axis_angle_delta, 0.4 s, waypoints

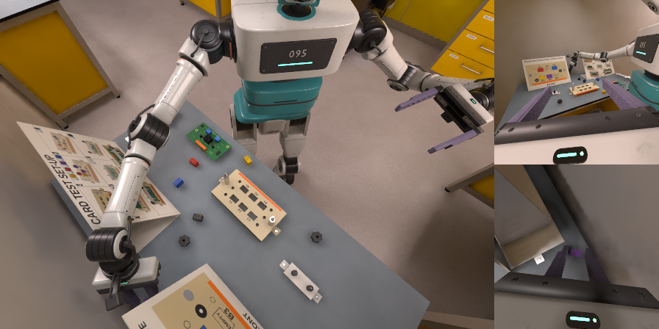R 688 -478 46, 43 -1 -90, 3 -100 3, 42. L 374 289 282, 26 -96 -11, -96 -27 10, 128. Base. Camera 682 -212 754, -47 7 -88, 13 99 1

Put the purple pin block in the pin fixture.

right position: -0.1 0.0 -1.5; rotation: -0.60 -0.79 0.15 0.2; gripper: 2.5
left position: 0.0 0.0 0.0; rotation: 0.08 0.15 -0.99 0.1
base: 0.0 0.0 0.0
